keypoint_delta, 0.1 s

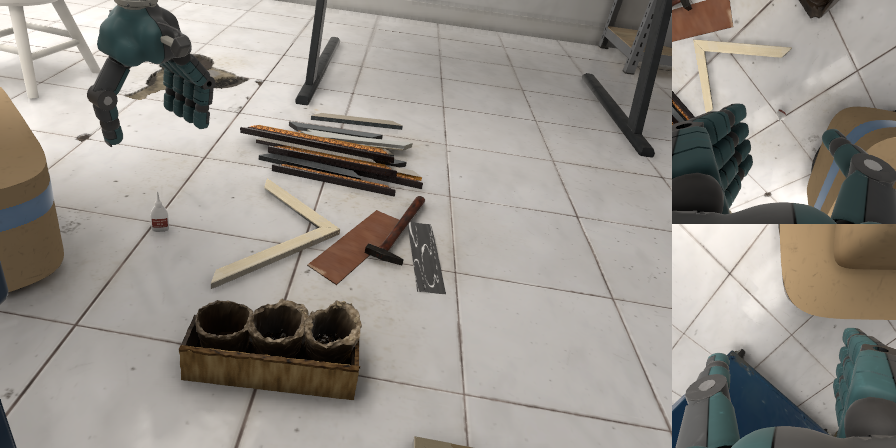R -729 356 403, 0 100 0, 80 0 60, 156, tips 0 -96 181, 43 93 184, 14 93 184, -14 93 184, -43 93 184. L -261 381 860, 4 100 6, -67 7 -74, 108, tips 0 71 181, 43 -63 184, 14 -63 184, -14 -63 184, -43 -63 184. Camera 640, 6 54 84, 99 -10 0

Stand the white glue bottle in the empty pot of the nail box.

R500500500500500500500500500 L493532514520500516486498495t500489500i500511500m500511500r500511500l500511500
